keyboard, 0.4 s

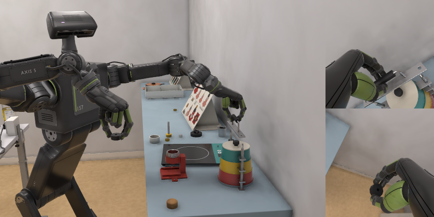R -138 314 921, 1 100 -1, 98 -1 -19, 21, tips 15 28 124, 24 63 126, 6 65 126, -11 43 56, -22 42 51. L 272 394 1306, 17 99 2, -98 17 -3, 11, tips 15 -34 124, 23 -61 125, 6 -60 125, -10 -43 56, -22 -41 51. Base. Camera 664, -1 26 97, 100 3 0

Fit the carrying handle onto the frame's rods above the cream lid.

R> x15 L> d17 f4 w11 q1 x11
